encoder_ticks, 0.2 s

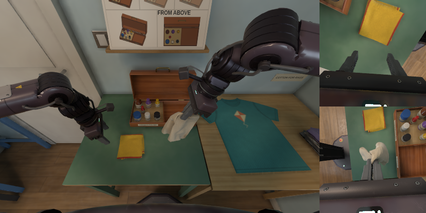R joints 124 52 -100 124 -68 32 83, 390 -85 1097, 0 38 -93, 100 0 0, 2. L joints 114 67 -117 124 -73 7 76, 399 243 944, 5 -13 -99, -94 -34 0, 68. Torso joints 722. Base. Head 0 48. Camera 134 1 1431, 67 0 -75, 0 -100 0
3455,2634,913,3462,1275,2409,2988,2,3346,2809,717,3464,1217,2125,2915,68,722,0,0,2048,2048,2594

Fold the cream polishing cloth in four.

3455,2634,913,3462,1275,2409,2988,4,3346,2809,717,3464,1217,2125,2915,68,722,0,0,2048,2048,2594
